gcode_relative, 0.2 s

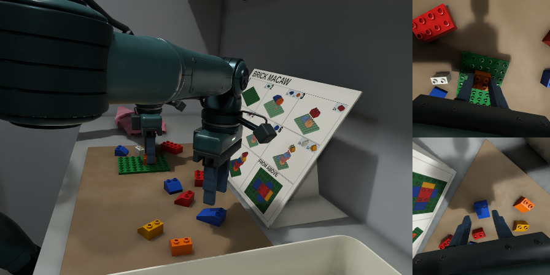R 523 -201 70, 0 0 -100, -68 -74 0, 44. L 435 71 37, 1 0 -100, 0 -100 0, 31. Base. Camera 349 -644 327, 30 90 -31, 95 -30 6

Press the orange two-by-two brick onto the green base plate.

T1 G91 G1 X0.3 Y-1.6 Z-14.6 A0.0 B-0.1 C-0.2 S44.4
T2 G91 G1 X0.5 Y-0.8 Z5.4 A0.0 B-0.2 C0.0 S43.6
